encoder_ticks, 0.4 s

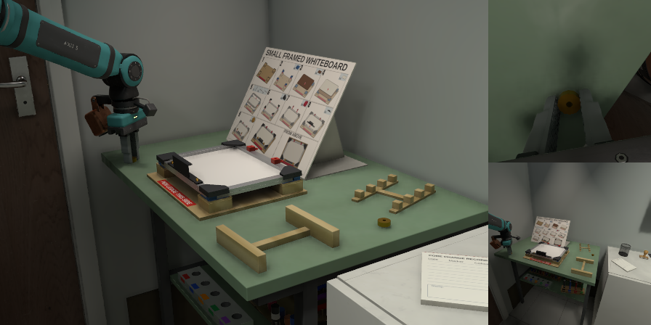R joints -24 1 114 0 65 -100, 588 233 815, 0 0 -100, -83 -56 0, 23. Base. Camera 58 -1116 1258, 52 80 -32, 83 -56 -5
1776,2063,3344,2048,2784,905,23,0,0,2048

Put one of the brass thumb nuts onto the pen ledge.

1777,2062,3346,2048,2782,904,0,0,0,2048
